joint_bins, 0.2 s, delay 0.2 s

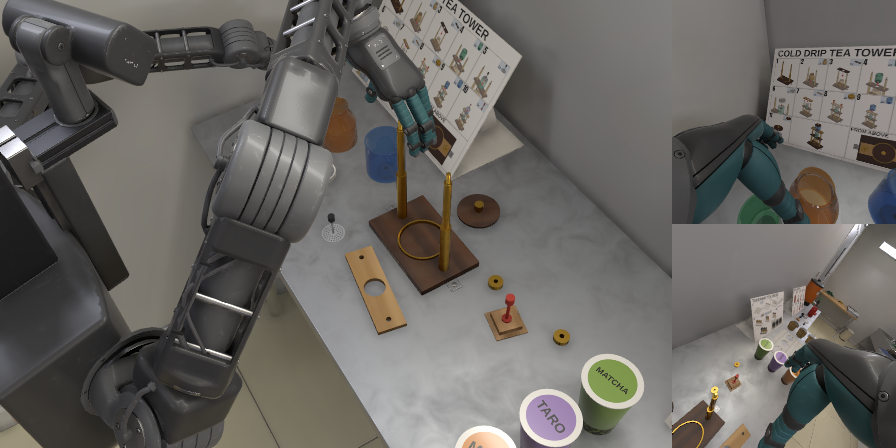R joints 147 6 -135 74 -54 108 -49, 530 -144 1265, 4 4 -100, -5 -100 -4, 96, tips 15 -12 123, 21 106 124, 4 106 125, -13 107 122. L joints 81 49 -94 75 -112 35 -109, 734 291 933, 19 -46 -87, -92 -39 0, 96, tips 15 12 123, 21 -106 124, 4 -106 125, -13 -107 122. Torso joints 330. Base. Camera -23 -696 2010, 38 50 -78, 73 -68 -8

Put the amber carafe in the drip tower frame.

128 128 128 128 128 128 128 255 128 128 128 128 128 128 128 128 128 128 128 128 126 129 128 129 131 125 121 255 128 128 128 128 128 128 128 128 128 128 128 128 128 128 128 128
